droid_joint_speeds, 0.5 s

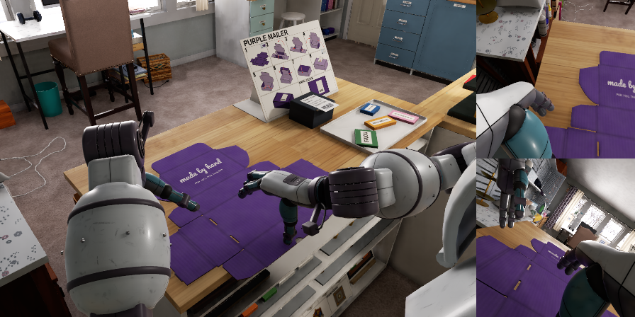R joints 47 31 -70 133 -14 -96 71, 521 17 59, 34 0 -94, 94 0 34, 119, tips 22 -15 151, 30 133 151, 6 133 153. L joints 44 35 -20 108 51 -102 71, 646 200 94, -29 -56 -78, -75 -37 55, 119, tips 21 16 150, 30 -133 152, 6 -133 152. Torso joints 532. Base. Camera 99 492 652, 61 -56 -57, -68 -74 0

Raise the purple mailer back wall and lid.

[0.00, -0.01, 0.00, 0.00, 0.00, 0.00, 0.00, 0.00, 0.000, -0.010, -0.003, 0.000, 0.005, -0.002, 0.000, 0.003, -0.001, 0.10, 0.07, 0.02, -0.28, 0.44, 0.05, 0.44, 0.00, 0.000, 0.000, 0.000, 0.000, 0.000, 0.000, 0.000, 0.000, 0.000, 0.000, 0.000, 0.000, 0.000]
